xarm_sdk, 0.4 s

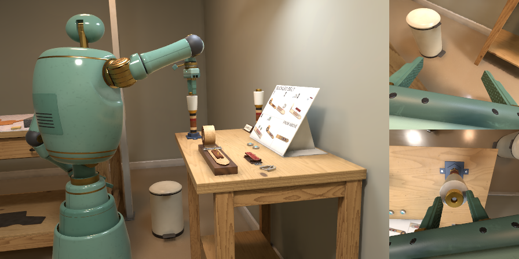R 528 -244 1106, 0 -1 -100, 53 85 0, 44. L 295 226 599, 81 -22 -54, -33 -94 -12, 110. Base. Camera -841 -1236 1201, 80 58 -17, 58 -81 -4
right.set_servo_cartesian([527.6, -244.0, 1105.8, -179.8, 0.4, 147.8])
right.set_gripper_position(344)
left.set_servo_cartesian([295.4, 225.7, 599.3, -167.8, -56.8, -29.8])
left.set_gripper_position(850)
base.move(0.0, 0.0, 0.0)

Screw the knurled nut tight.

right.set_servo_cartesian([526.5, -244.2, 1105.4, -179.9, 0.4, 131.3])
right.set_gripper_position(151)
left.set_servo_cartesian([295.4, 225.6, 599.3, -167.8, -56.8, -29.8])
base.move(0.1, 0.1, 0.0)
